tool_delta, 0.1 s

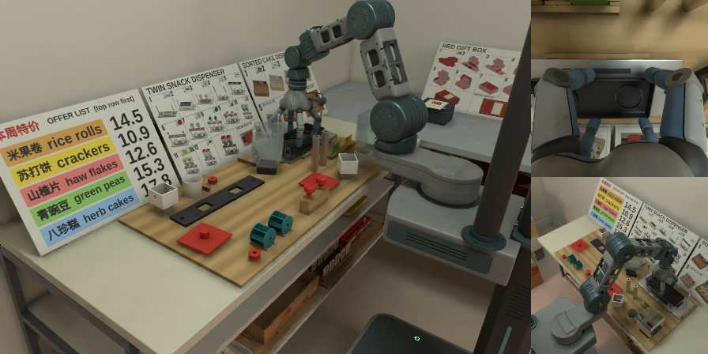R 110 543 1385, 0 100 -1, -99 -1 -15, 112, tips 0 -65 157, 65 0 158, 0 66 158, -66 0 158. Base. Camera 607, 1 45 89, 100 -2 0

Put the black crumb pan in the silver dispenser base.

R502501504500499500485t500522498i466499495m499465495r536499495 B500500500
